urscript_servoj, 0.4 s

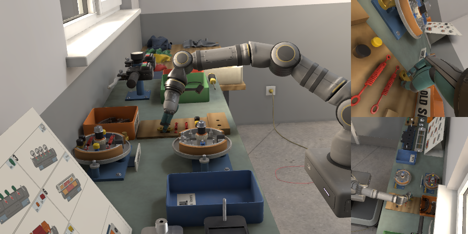R joints 39 54 46 53 2 67 -99, 625 -63 23, 31 -6 -95, 18 98 0, 6, tips 13 25 104, 13 52 105, 5 37 61. Torso joints 410. Base. Camera 569 1071 463, 2 -94 -34, -100 0 -5
servoj([0.6806, 0.9386, 0.8110, 0.9333, 0.0350, 1.1635, -1.7219])
rq_move(235)
set_thumb([0.013, 0.025, 0.104])
set_index([0.013, 0.052, 0.105])
set_middle([0.005, 0.037, 0.061])
set_torso([0.410])
set_base([0.000, 0.000, 0.0000])

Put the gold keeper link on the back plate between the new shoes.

servoj([0.6800, 0.9043, 0.8105, 0.9472, 0.0420, 1.1568, -1.6826])
rq_move(255)
set_thumb([0.013, 0.034, 0.102])
set_index([0.014, 0.045, 0.103])
set_middle([0.005, 0.037, 0.057])
